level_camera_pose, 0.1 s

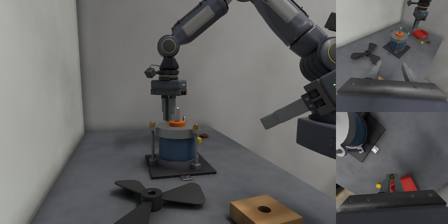R 1 141 797, 0 100 0, -84 0 55, 11. L 187 78 420, -64 53 55, 65 0 76, 56. Base. Camera 235, 0 15 99, 100 1 0
R500535449500600500416500555011 L547520355436553555565500576056 B500500500

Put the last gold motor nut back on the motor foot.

R501527449500600500402500520000
